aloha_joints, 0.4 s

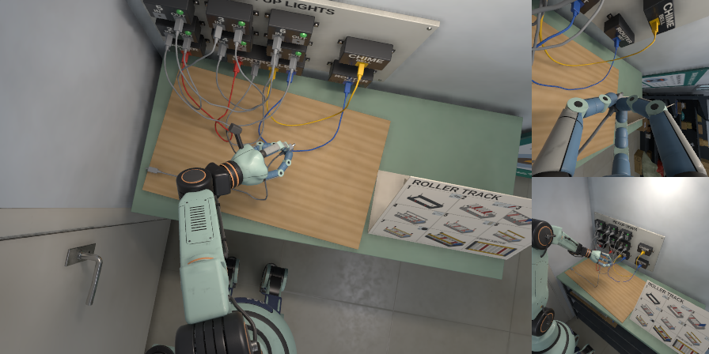R joints -23 13 120 96 -61 4, 496 -15 1092, 55 -69 -48, -40 -72 57, 4, tips 0 -14 146, 1 1 140, -11 9 146. Torso joints 270. Base. Camera 347 27 2015, 8 -1 -100, 17 -98 2
[-0.404, 0.224, 2.087, 1.681, -1.070, 0.062, 0.02, 0.000, -0.014, 0.146, 0.001, 0.001, 0.140, -0.011, 0.009, 0.146, 0.270, 0.000, 0.000, 0.000]

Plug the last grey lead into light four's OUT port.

[-0.535, 0.272, 2.018, 1.584, -1.032, -0.023, 0.00, 0.000, 0.003, 0.136, -0.001, 0.001, 0.139, 0.002, -0.014, 0.132, 0.270, 0.000, 0.000, 0.000]
